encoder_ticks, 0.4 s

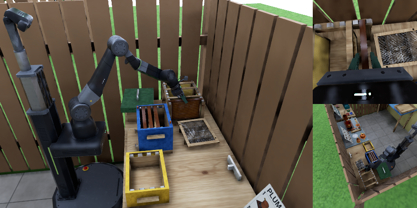R joints -23 46 78 -23 27 -143, 720 170 169, 53 3 -85, 6 -100 0, 32. Torso joints 384. Base. Camera 483 -1147 948, 3 85 -52, 100 -5 -3
1788,2572,2931,1790,2359,424,32,384,0,0,2048

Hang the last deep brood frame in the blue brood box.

1788,2572,2931,1789,2359,425,0,384,0,0,2048
